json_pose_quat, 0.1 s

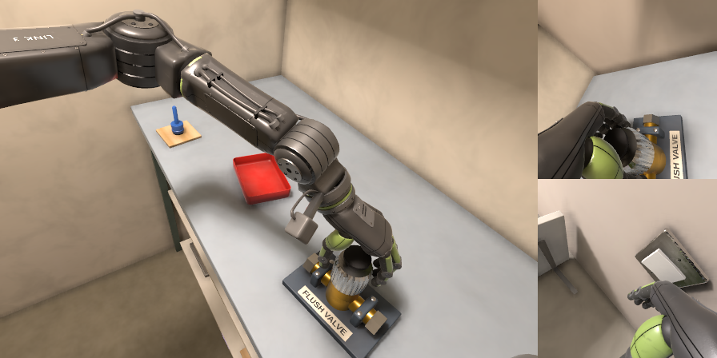R 589 -227 1211, 90 42 -7, 43 -87 25, 96, tips 15 -12 123, 21 106 124, 4 106 125, -13 107 122, -28 104 102. L 550 -23 928, -1 0 -100, -72 70 0, 67, tips 15 -5 125, 21 -88 125, 4 -88 126, -12 -88 122, -28 -90 109. Camera 290 -188 1359, 37 64 -67, 89 -46 6
{"right": {"position": [0.589, -0.227, 1.211], "rotation": [0.064, -0.690, -0.246, -0.678], "gripper": 0.096, "thumb": [0.015, -0.012, 0.123], "index": [0.021, 0.106, 0.124], "middle": [0.004, 0.106, 0.125], "ring": [-0.013, 0.107, 0.122], "little": [-0.028, 0.104, 0.102]}, "left": {"position": [0.550, -0.023, 0.928], "rotation": [0.004, 0.390, -0.921, 0.000], "gripper": 0.067, "thumb": [0.015, -0.005, 0.125], "index": [0.021, -0.088, 0.125], "middle": [0.004, -0.088, 0.126], "ring": [-0.012, -0.088, 0.122], "little": [-0.028, -0.090, 0.109]}}

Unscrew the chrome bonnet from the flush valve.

{"left": {"position": [0.554, -0.023, 0.929], "rotation": [0.002, 0.254, -0.967, 0.003], "index": [0.021, -0.087, 0.125], "little": [-0.028, -0.091, 0.109]}}
